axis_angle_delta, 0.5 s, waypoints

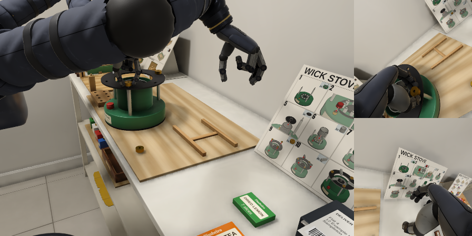R 610 -330 261, 0 1 -100, 77 -64 0, 56, tips 15 11 124, 24 82 125, 6 82 126, -10 40 66, -21 39 60. L 439 -3 183, 0 -1 -100, -99 11 -1, 18, tips 15 -30 124, 24 -63 125, 6 -63 125, -10 -40 59, -21 -39 53. Base. Camera 103 -832 479, 49 76 -43, 85 -53 2

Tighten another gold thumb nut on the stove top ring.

right position: -0.1 -0.1 0.0; thumb: 0.0 0.0 0.0; index: 0.0 0.0 0.0; middle: 0.0 0.0 0.0; little: 0.0 0.0 0.0
left position: 0.0 0.1 0.1; rotation: 0.00 -0.01 -1.00 50.0; gripper: 0.3; thumb: 0.0 -1.2 -0.4; index: -0.1 0.7 -0.2; middle: 0.0 0.4 -0.2; ring: 0.0 -0.1 -0.2; little: 0.0 -0.2 -0.2
base: 0.1 0.0 0.0
